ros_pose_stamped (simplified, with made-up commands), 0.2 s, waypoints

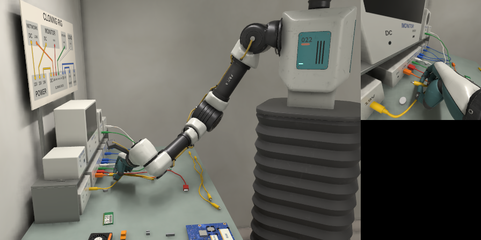R 255 -634 37, 13 -50 -86, -77 -60 23, 1, tips 18 34 107, 19 55 108, 7 45 62, -10 43 56, -22 42 51. Base. Camera 1030 65 470, -86 -46 -21, -47 88 0
pose: {position: {x: 0.2555, y: -0.6345, z: 0.0374}, orientation: {x: 0.879, y: -0.396, z: 0.166, w: 0.208}}
gripper: {position: 0.0005}
thumb: {thumb_x: 0.0178, thumb_y: 0.0344, thumb_z: 0.1067}
index: {index_x: 0.0187, index_y: 0.0550, index_z: 0.1080}
middle: {middle_x: 0.0067, middle_y: 0.0449, middle_z: 0.0624}
ring: {ring_x: -0.0097, ring_y: 0.0427, ring_z: 0.0559}
little: {little_x: -0.0219, little_y: 0.0418, little_z: 0.0509}
base: {forward: 0.0000, left: 0.0000, turn_left: 0.000}

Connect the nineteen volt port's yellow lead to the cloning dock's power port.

pose: {position: {x: 0.2650, y: -0.6543, z: 0.0280}, orientation: {x: 0.869, y: -0.415, z: 0.161, w: 0.215}}
gripper: {position: 0.0001}
thumb: {thumb_x: 0.0185, thumb_y: 0.0404, thumb_z: 0.1036}
index: {index_x: 0.0198, index_y: 0.0494, index_z: 0.1053}
middle: {middle_x: 0.0067, middle_y: 0.0446, middle_z: 0.0631}
ring: {ring_x: -0.0098, ring_y: 0.0429, ring_z: 0.0558}
little: {little_x: -0.0216, little_y: 0.0418, little_z: 0.0509}
base: {forward: 0.0001, left: 0.0000, turn_left: 0.000}
